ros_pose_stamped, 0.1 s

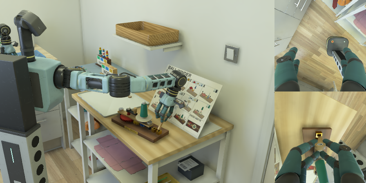R 199 -646 912, -16 30 -94, -92 30 25, 11, tips 18 -13 131, 19 13 131, -19 6 131, -19 -8 131. L 302 369 1046, 0 0 -100, 0 -100 0, 112, tips 19 66 131, 19 -66 131, -19 -66 131, -19 66 131. Base. Camera -1065 -976 1620, 86 31 -40, 34 -94 0
right_pose: {position: {x: 0.1993, y: -0.6464, z: 0.9124}, orientation: {x: -0.567, y: 0.806, z: 0.169, w: 0.022}}
right_gripper: {position: 0.0107}
right_thumb: {thumb_x: 0.0184, thumb_y: -0.0135, thumb_z: 0.1311}
right_index: {index_x: 0.0186, index_y: 0.0134, index_z: 0.1315}
right_middle: {middle_x: -0.0186, middle_y: 0.0056, middle_z: 0.1307}
right_ring: {ring_x: -0.0186, ring_y: -0.0079, ring_z: 0.1306}
left_pose: {position: {x: 0.3019, y: 0.3694, z: 1.0460}, orientation: {x: -1.000, y: 0.000, z: 0.000, w: 0.000}}
left_gripper: {position: 0.1117}
left_thumb: {thumb_x: 0.0186, thumb_y: 0.0661, thumb_z: 0.1310}
left_index: {index_x: 0.0186, index_y: -0.0661, index_z: 0.1311}
left_middle: {middle_x: -0.0186, middle_y: -0.0661, middle_z: 0.1311}
left_ring: {ring_x: -0.0186, ring_y: 0.0661, ring_z: 0.1310}
base: {forward: 0.0000, left: 0.0000, turn_left: 0.000}

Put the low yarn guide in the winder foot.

right_pose: {position: {x: 0.1976, y: -0.6508, z: 0.9078}, orientation: {x: -0.568, y: 0.800, z: 0.184, w: 0.048}}
right_gripper: {position: 0.0000}
right_thumb: {thumb_x: 0.0184, thumb_y: -0.0108, thumb_z: 0.1303}
right_index: {index_x: 0.0186, index_y: 0.0091, index_z: 0.1302}
right_middle: {middle_x: -0.0186, middle_y: 0.0031, middle_z: 0.1296}
right_ring: {ring_x: -0.0186, ring_y: -0.0055, ring_z: 0.1294}
left_pose: {position: {x: 0.3019, y: 0.3691, z: 1.0461}, orientation: {x: -1.000, y: 0.000, z: 0.001, w: 0.000}}
base: {forward: 0.0000, left: 0.0001, turn_left: 0.000}
